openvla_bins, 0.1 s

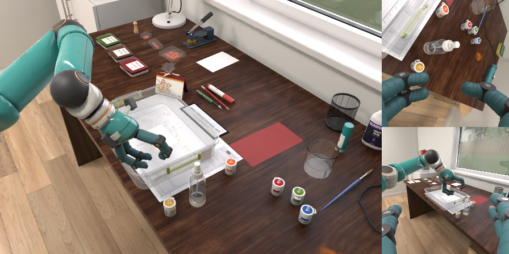R -188 212 420, 10 -59 80, 99 -3 -15, 126, tips 0 -75 146, 12 74 147, -12 74 147. L -74 73 755, 65 62 44, 69 -24 -68, 42, tips 0 30 129, 12 -29 131, -12 -29 131. Camera 724, -1 -76 -64

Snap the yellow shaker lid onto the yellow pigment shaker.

128 128 128 128 128 128 255 128 128 128 128 128 128 128 128 128 127 126 127 128 130 125 86 128 128 128 128 128 128 128 128 128
